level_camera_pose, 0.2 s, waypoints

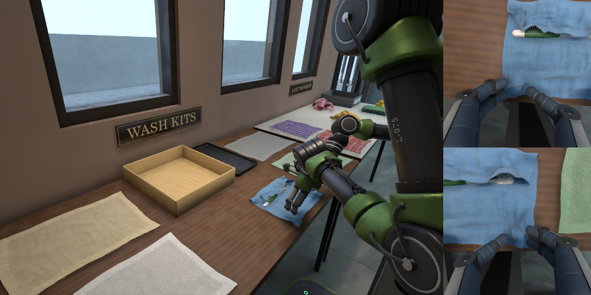R 376 492 793, -13 98 12, 58 -3 81, 29, tips 0 -23 146, 12 22 146, -12 22 146. L 261 492 655, -15 98 10, 68 2 73, 29, tips 0 24 145, 12 -23 146, -12 -22 147. Base. Camera 546, 2 41 91, 100 -4 0
R594623448487598512558497581029t500500500i500500500m500500500 L565623414485598510568502573029t500500500i500500500m500500500 B500500500

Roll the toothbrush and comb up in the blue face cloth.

R596624447496600504562499579029 L567624412495600503565501576028t500501500i500501500m500499500
